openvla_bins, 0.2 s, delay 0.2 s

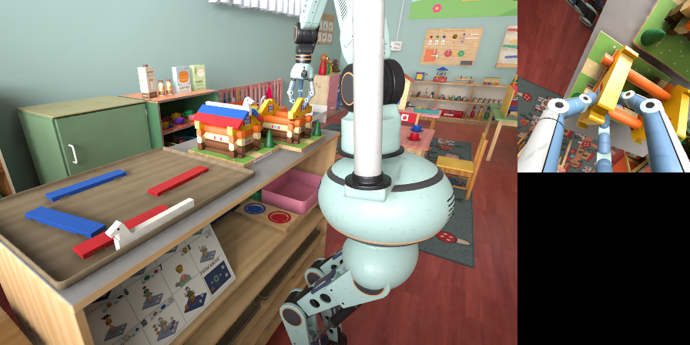R 168 -282 1175, -2 92 38, -83 -22 51, 28, tips 0 -20 148, 19 13 147, -20 12 147. Base. Camera 1197, 1 -92 -40

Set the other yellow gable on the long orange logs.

128 129 128 128 128 128 24 128 128 128 128 128 128 128 128 128 128 128 128
